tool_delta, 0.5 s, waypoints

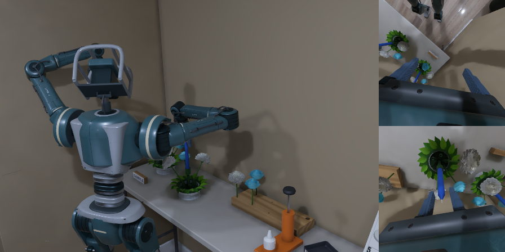R -55 738 1835, 12 96 24, -89 0 46, 36. L -462 462 1904, 0 100 0, -92 0 39, 110. Base. Camera 1037, -2 33 94, 100 5 0

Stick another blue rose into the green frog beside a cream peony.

R491443449501501505540 L500500500 B500500500
